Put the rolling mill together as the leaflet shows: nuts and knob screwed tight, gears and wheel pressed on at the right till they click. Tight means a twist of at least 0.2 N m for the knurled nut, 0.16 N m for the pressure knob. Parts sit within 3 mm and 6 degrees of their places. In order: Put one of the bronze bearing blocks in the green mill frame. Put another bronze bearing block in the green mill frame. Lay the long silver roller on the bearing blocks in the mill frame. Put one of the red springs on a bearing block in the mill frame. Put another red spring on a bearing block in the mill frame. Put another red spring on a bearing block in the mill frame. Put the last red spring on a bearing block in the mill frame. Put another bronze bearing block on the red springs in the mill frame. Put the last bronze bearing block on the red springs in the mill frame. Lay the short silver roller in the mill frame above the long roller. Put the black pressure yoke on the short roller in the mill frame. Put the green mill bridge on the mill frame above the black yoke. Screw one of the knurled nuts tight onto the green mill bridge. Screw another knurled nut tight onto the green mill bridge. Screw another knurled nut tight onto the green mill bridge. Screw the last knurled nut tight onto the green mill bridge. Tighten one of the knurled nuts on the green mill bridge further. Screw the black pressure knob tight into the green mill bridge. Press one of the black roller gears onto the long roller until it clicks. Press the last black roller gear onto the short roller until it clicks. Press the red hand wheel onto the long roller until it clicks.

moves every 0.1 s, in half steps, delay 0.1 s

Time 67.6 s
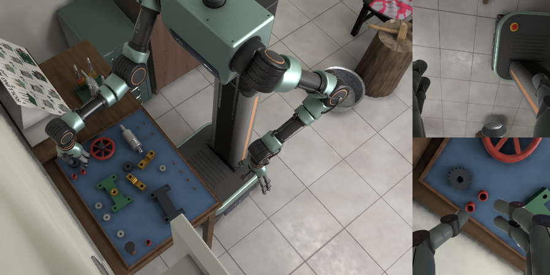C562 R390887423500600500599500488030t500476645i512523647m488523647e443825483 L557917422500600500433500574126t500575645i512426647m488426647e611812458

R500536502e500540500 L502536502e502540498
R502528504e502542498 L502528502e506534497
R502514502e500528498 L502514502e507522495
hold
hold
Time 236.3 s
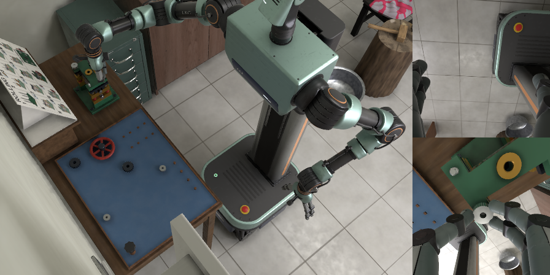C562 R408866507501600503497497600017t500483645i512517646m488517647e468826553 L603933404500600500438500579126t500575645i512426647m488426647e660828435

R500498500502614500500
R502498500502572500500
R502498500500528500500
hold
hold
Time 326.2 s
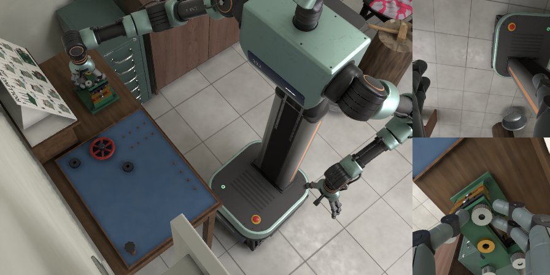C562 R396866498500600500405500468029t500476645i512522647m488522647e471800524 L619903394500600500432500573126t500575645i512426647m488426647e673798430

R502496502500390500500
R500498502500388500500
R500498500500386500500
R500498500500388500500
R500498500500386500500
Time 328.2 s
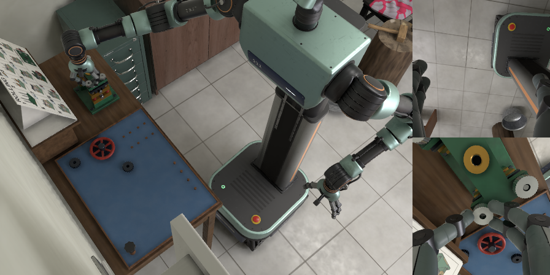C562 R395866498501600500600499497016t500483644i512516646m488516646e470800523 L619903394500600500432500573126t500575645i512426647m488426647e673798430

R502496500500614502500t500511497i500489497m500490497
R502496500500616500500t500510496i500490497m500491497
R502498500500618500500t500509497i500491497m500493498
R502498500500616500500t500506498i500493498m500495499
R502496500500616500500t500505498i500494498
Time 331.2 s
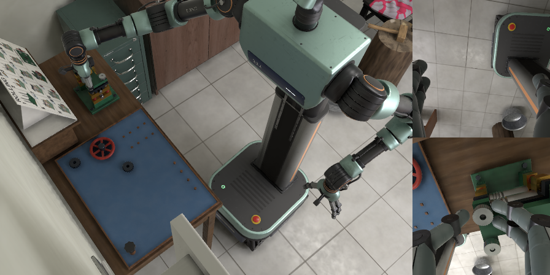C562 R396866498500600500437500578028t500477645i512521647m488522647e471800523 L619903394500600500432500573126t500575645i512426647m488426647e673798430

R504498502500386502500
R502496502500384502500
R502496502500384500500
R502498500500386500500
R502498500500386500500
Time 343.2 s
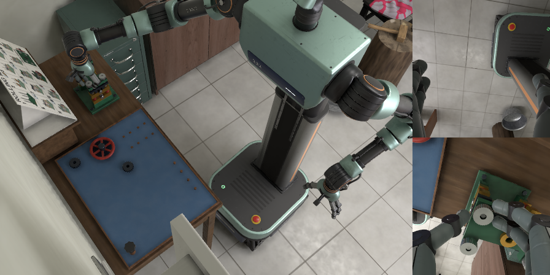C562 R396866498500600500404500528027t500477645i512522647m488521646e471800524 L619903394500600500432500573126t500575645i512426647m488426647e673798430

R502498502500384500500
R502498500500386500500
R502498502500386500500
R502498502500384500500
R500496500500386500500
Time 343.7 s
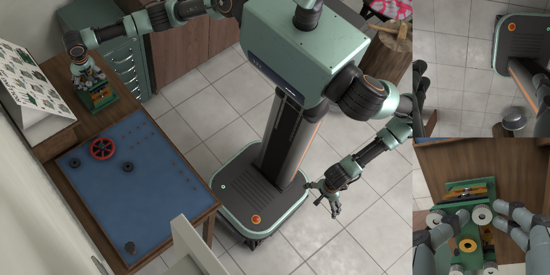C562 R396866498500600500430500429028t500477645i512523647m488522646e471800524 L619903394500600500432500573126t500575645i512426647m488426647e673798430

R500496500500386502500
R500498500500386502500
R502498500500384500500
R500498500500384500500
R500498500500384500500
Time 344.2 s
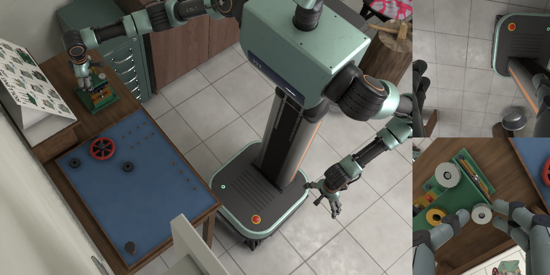C562 R396866499500600500517500401029t500477645i512523647m488522646e471800524 L619903394500600500432500573126t500575645i512426647m488426647e673798430

R500498498500384500500
R502498498500384500500
R502498498500386502500t500504500i500494499m500495500
R502498498500386502500
R502498500500400500500i500495500
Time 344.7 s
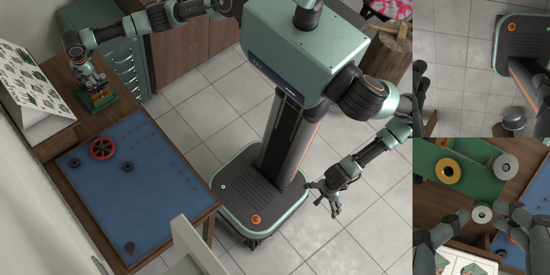C562 R395866498500600500597500478025t500478645i512520647m488520646e471800523 L619903394500600500432500573126t500575645i512426647m488426647e673798430

R502498500500442500500t500500501i500499500m500499500
Rt500506498i500495498m500496498
Rt500512496i500491497m500492497
R502498500500500500500t500509497i500494498m500494498
Rt500508497i500493498
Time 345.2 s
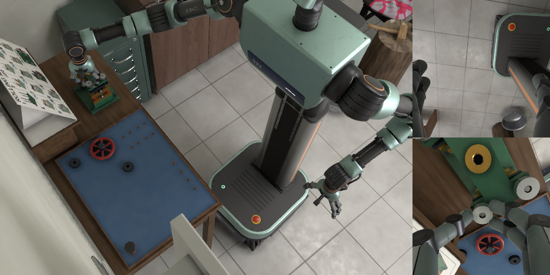C562 R395866498500600500599500514017t500482645i512517646m488516645e471800523 L619903394500600500432500573126t500575645i512426647m488426647e673798430

hold
R502496500500514500500i500492498m500494499
R502496500500556500500
R502496500500596500500
R504496500500614500500i500494498
R504498500500614500500i500493498
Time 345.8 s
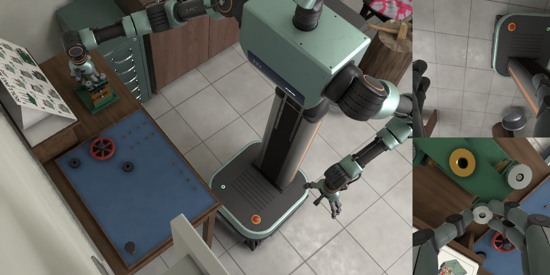C562 R395866498500600500597500476017t500482645i512516646m488515646e470800523 L619903394500600500432500573126t500575645i512426647m488426647e673798430

R504498500500616500500t500509497
R504496500500614500500
R504496500500616500500t500508497i500494498
R504498500500618500500m500496498
R504498498500616500500i500495498
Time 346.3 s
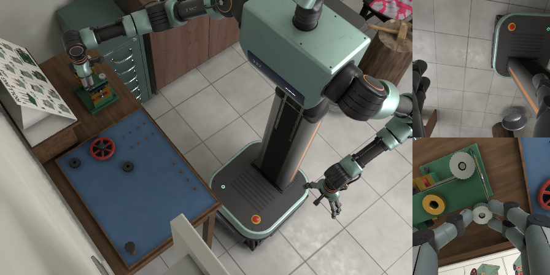C562 R396866499500600499516499401017t500482645i512516646m488515646e471800524 L618903394500600500432500573126t500575645i512426647m488426647e673798430

R504496498500616500500t500507498m500496499
R504496498500616500500m500496499
R504496496500616498500t500508497
R504498496500618498500
R504498496500616500500
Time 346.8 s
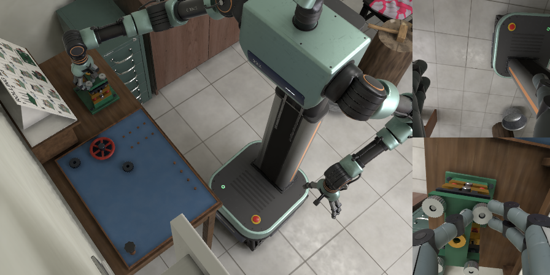C562 R396866499501600500422500438017t500482645i512516646m488515646e471800524 L619902395500600500432500573126t500575645i512426647m488426647e673798430

R504496496500618500500
R502496496500618500500t500511496i500492497m500492497
R498498498500620500500t500519492i500485494m500485494
R498498500500620500500t500523489i500481492m500481492
R498496502500618500500t500524488
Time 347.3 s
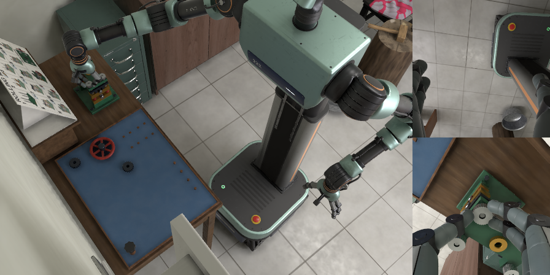C562 R396867498501600500409501540015t500483645i512515646m488515646e471800523 L619903395500600500432500573126t500575645i512426647m488426647e673798430

R500496502500616500500
R500496502502616500500
R502496502502616500500t500524488
R502496502500618500500
R504496502500616500500
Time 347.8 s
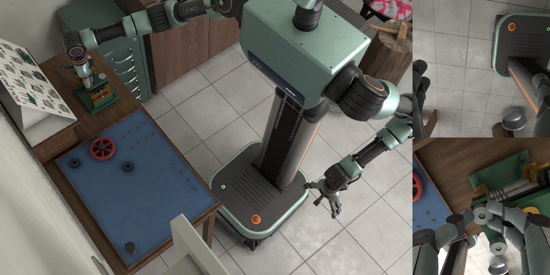C562 R396867498500600500492500600014t500483645i512514646m488514646e471800524 L619903394500600500432500573126t500575645i512426647m488426647e673798430

R504496502500616500500
R504496500502612500500
R506496501500578500500
R506496501500534500500
hold
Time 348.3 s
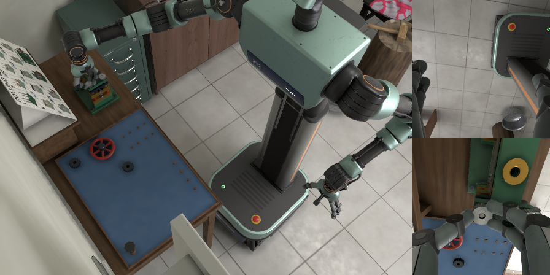C562 R396867498500600500569500572014t500483645i512514645m488514646e471800524 L618903394500600500432500573126t500575645i512426647m488426647e673798430

hold
Rt500521490i500485494m500485493
Rt500509497i500494498m500493498
Rt500499500i500501500m500501500
Rt500498500i500502500m500502500
Rt500498500i500503500m500503500
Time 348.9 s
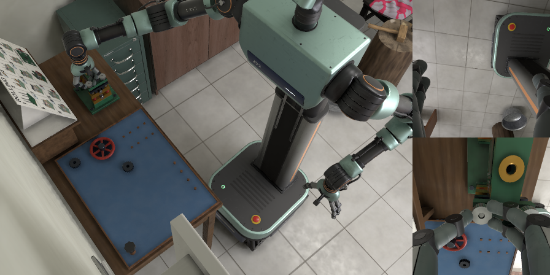C562 R396867498500600500572500569019t500480645i512516646m488516646e471800524 L618903394500600500432500573126t500575645i512426647m488426647e673798430

Rt500498500i500503500m500504500
Ri500503500m500503500
Rt500499499
R502498500500496500500
R500498498500464500500
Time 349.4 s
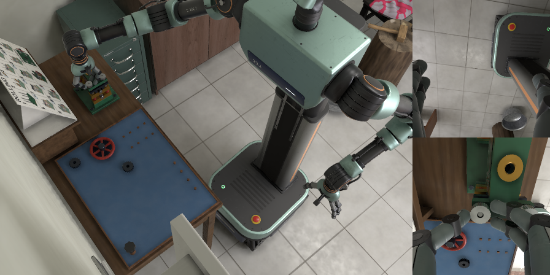C562 R396867498500600500571500570024t500478645i512519646m488519646e471800524 L619903394500600500432500573126t500575645i512426647m488426647e673798430

R498498496500424500500
R500496496500400500500i500501500m500502500
R502496496500396500500t500500501i500499501m500499501
R504498498500394502500t500502501i500497501m500497501
R504498500498394500500t500505501
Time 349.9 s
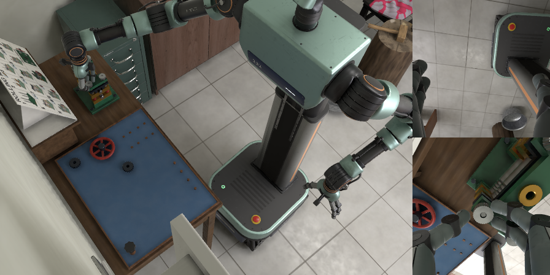C562 R396866498500600500504500600025t500478645i512520646m488520646e471800523 L619903394500600500432500573126t500575645i512426647m488426647e673798430

R502498502500428500500t500501500i500499500m500499500
R500498498500470500500t500506497i500493497m500495497
R502498498t500514494i500487495m500488495
R502496498500502500500
R502496500500538500500t500511495i500490496
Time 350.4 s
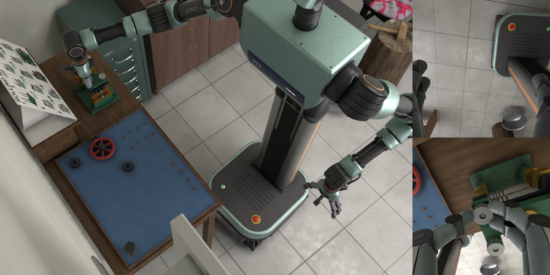C562 R396867498501600500463500593016t500483644i512516646m488516646e471800523 L618903394500600500432500573126t500575645i512426647m488426647e673798430

R502496504500584500500t500513495i500489496m500488496
R502496504500610500500t500514494i500489495m500487495
R504496502500616500500t500517492i500487494m500486494
R504496502500616500500t500520490i500485494m500483493
R508496501500616500500i500488495
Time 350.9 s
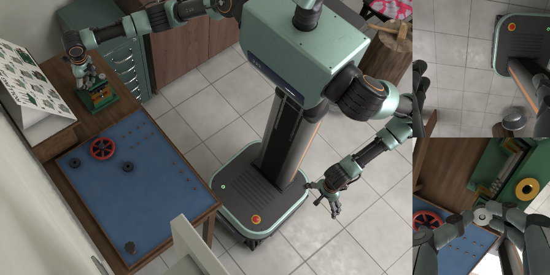C562 R395867498500600499542500591015t500483644i512512644m488517646e471800523 L618903394500600500432500573126t500575645i512426647m488426647e673798430

R512494497500592500500t500522490i500488496m500479492
R513494495500548500500i500492497m500478491
hold
Ri500496498m500477491
hold
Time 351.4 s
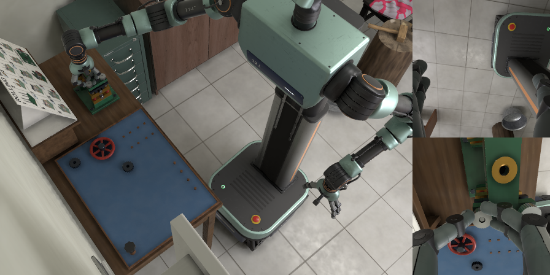C562 R395867499499600500582500558012t500483644i512507644m488518646e471800524 L618902395500600500432500573126t500575645i512426647m488426647e673798430

Rt500511495i500498499m500488496
Rt500499500i500499500m500499500
Rt500498500i500501500m500501500
Rt500498500i500503500m500503500
Rt500498500i500504500m500504500
R507498493t500498500i500504500m500504500
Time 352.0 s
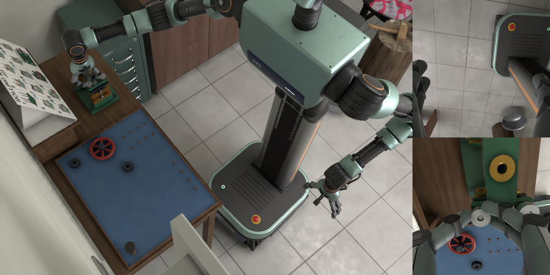C562 R396866499500600500582500557018t500479644i512509644m488519646e471800524 L619902395500600500432500573126t500575645i512426647m488426647e673798430

Ri500503500
Ri500503500
Rt500500499
Ri500500499
R502490498t500496501i500510501m500503500
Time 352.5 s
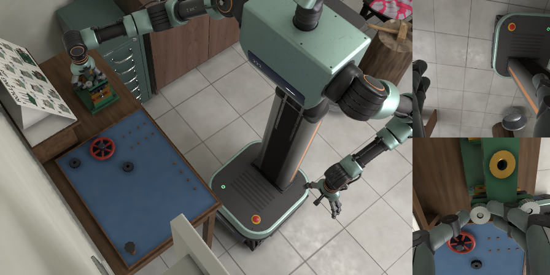C562 R396866498500600500582500558024t500477644i512515644m488522646e471800524 L619903394500600500432500573126t500575645i512426647m488426647e673798430

R502476498t500495501i500513501m500504500
R504468502500490500500i500513502
R509472507500470500500i500506501
R513478510500446500500t500499501i500501501
R517482512500424500500
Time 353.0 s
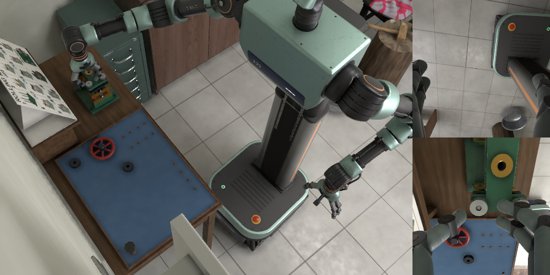C562 R397861499500600500572500569037t500473645i512528646m488526646e471798527 L619903394500600500432500573126t500575645i512426647m488426647e673798430

R521488512500412500500
R521492512500408500500
R521492514500404500500
R521492514500402500500
R521492514500404500500
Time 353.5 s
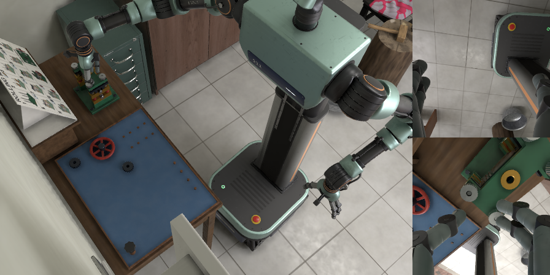C562 R402859503500600500489500599037t500472646i512527646m488526646e474794537 L619903394500600500432500573126t500575645i512426647m488426647e673798430

R521492514500404500500
R521492514500404500500
R521494512500406500500
R519500510498418500500
R515506508500440498500
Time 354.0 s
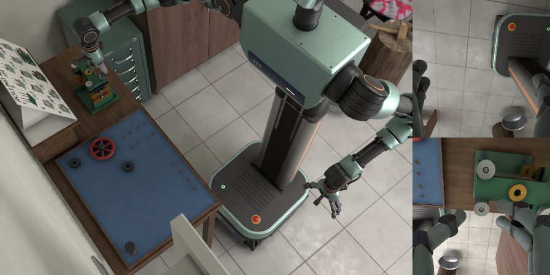C562 R407858506500600500422500563037t500472646i512527646m488526646e475789544 L619903395500600500432500573126t500575645i512426647m488426647e673798430

R507506505500466500500
R504502500500486500500
R502498500500496500500
hold
hold
R502514500
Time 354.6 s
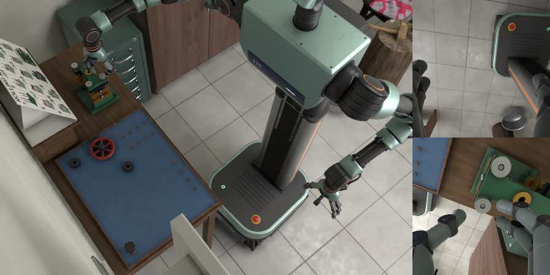C562 R408859507500600500410500544037t500472646i512527646m488526646e476787546 L619903394500600500432500573126t500575645i512426647m488426647e673798430

R502528500
R502536500
R500532500t500505500i500496500m500496500
R502520500t500513500i500489500m500488500
Ri500489500
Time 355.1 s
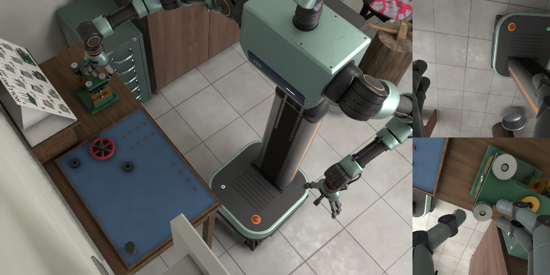C562 R408866507500600500410500544033t500475646i512525646m488525646e478793543 L619903395500600500432500573126t500575645i512426647m488426647e673798430

R502498500t500506500i500489500m500490500
Rt500500499i500495500m500498500
Rt500507497i500497498m500496498
Rt500517493i500492496m500490496
Rt500524490i500486494m500485494
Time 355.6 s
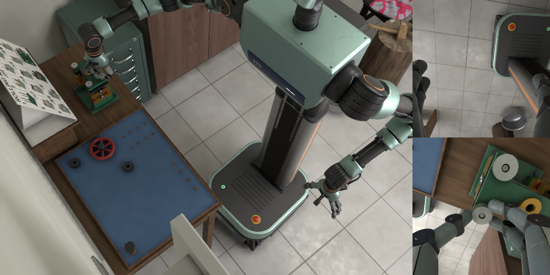C562 R408867508500600500410500544018t500481646i512517647m488516647e478793543 L619903395500600500432500573126t500575645i512426647m488426647e673798430

R502498500500508500500t500525488i500483493m500483493
R498498502500550500500m500482492
R496496504500596500500t500523489
R498496504500616500500m500483493
R498496504500618500500t500522489i500485494m500484494
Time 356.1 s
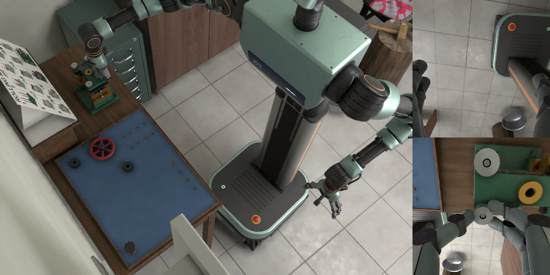C562 R408867507500600499448501585015t500484645i512516646m488515646e478794543 L619903394500600500432500573126t500575645i512426647m488426647e673798430

R499496506502616500500
R501496506502616500500
R504496504500616500500
R506496505500616498500t500522490i500488495
R506496505500584498500
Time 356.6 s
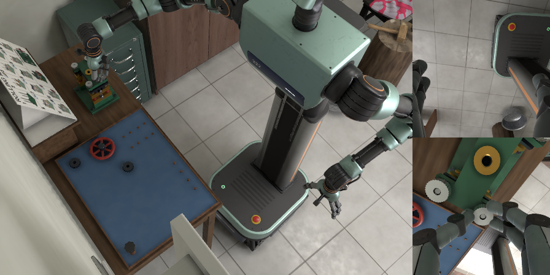C562 R407867508500600499548501588015t500483645i512513645m488517647e477793543 L618903394500600500432500573126t500575645i512426647m488426647e673798430

R510498501500538498500t500521490i500491496m500482492
Ri500494497m500481492
Ri500495498
R510496499500502500500t500519491i500496498m500483493
Rt500509497i500498499m500492497
Rt500499500i500500499m500500501
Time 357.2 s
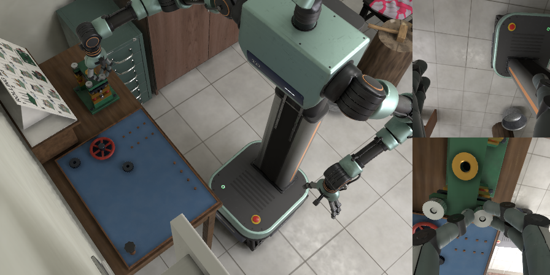C562 R407867508500600499562501578014t500484645i512511645m488518647e477793543 L618902394500600500432500573126t500575645i512426647m488426647e673798430

Rt500498500i500502500m500501500
Rt500498500i500503500m500503500
Rt500497499i500504500m500504499
R506498499t500495500i500508501m500505500
Rt500495499i500510501
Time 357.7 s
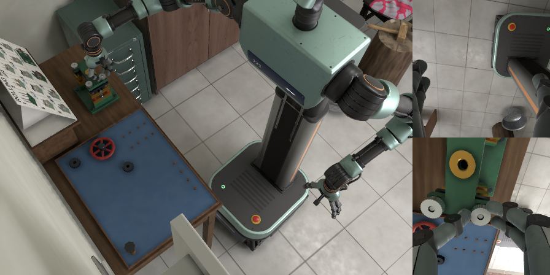C562 R408867508500600499562500578023t500478646i512515645m488521647e478793543 L619903395500600500432500573126t500575645i512426647m488426647e673798430

hold
Rt500499500i500504501m500501500
Rt500498500i500504501m500502500
R502486498t500491501i500510501m500510500
R502470498
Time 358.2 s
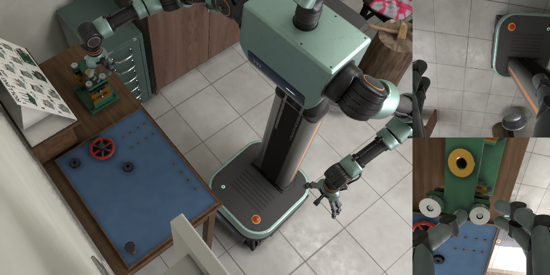C562 R408867508500600499562500578033t500474645i512524646m488524647e478793543 L619903395500600500432500573126t500575645i512426647m488426647e673798430

R504458486502484500500t500494500
R506454468500464500500
R508460447500438500500
R512474429500416500500
R513490417500406500500
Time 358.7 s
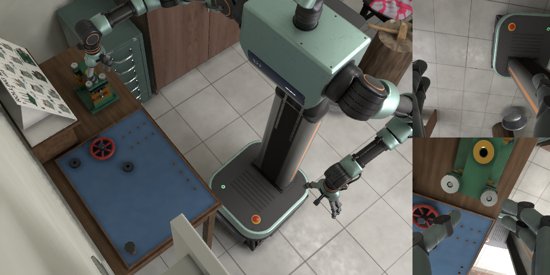C562 R409857500500600500533500594050t500466646i512533647m488534647e476793541 L619902395500600500432500573126t500575645i512426647m488426647e673798430

R512498415500404500500
R512506415500402500500
R514512415500400500500
R514516415500402500500
R513520417500402502500
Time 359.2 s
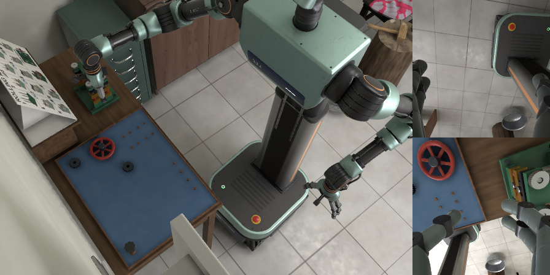C562 R412858479501600500454500589050t500466645i512533647m488534647e476805525 L619903394500600500432500573126t500575645i512426647m488426647e673798430

R514524415498400502500
R513528417500400500500
R513530417500402500500
R513536417500402502500
R513542421500406502500
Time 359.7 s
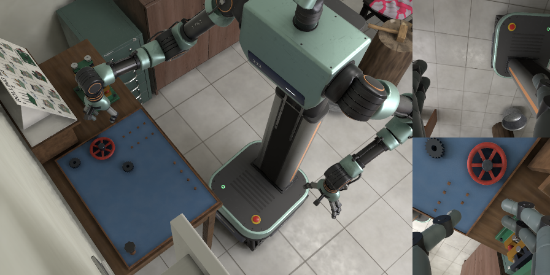C562 R415866455501600500400501510050t500466645i512533647m488534647e480815497 L619903394500600500432500573126t500575645i512426647m488426647e673798430

R513548425500410500500
R511550441498430500500
R508544465498456502500
R504528486500478502500
R502510496
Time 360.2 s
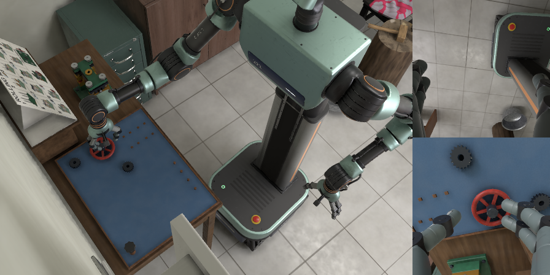C562 R418879439501600500414501450050t500466645i512533647m488534647e483815484 L619903394500600500432500573126t500575645i512426647m488426647e673798430

hold
hold
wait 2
R500498502
hold
hold
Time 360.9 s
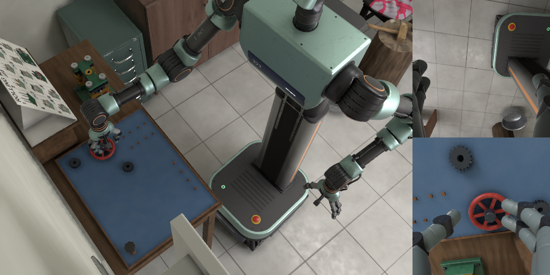C562 R417879439500600500414500449050t500466645i512533647m488534647e483815484 L619903394500600500432500573126t500575645i512426647m488426647e673798430

R502498502
B500499504
B500495513
B501490524
B502486536
B502482546
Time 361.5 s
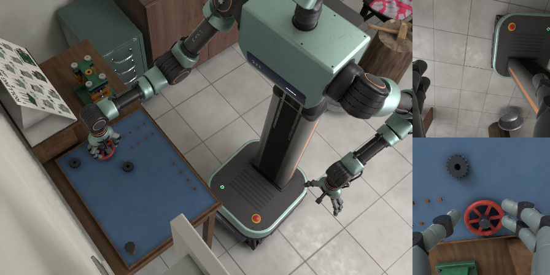C562 R417879430500600500418500443050t500466645i512533647m488534647e479815479 L621903399500600500427500568126t500575645i512426647m488426647e672798438

B502478555
B503475564
R500500504 B503474569
B504471575
B504470578
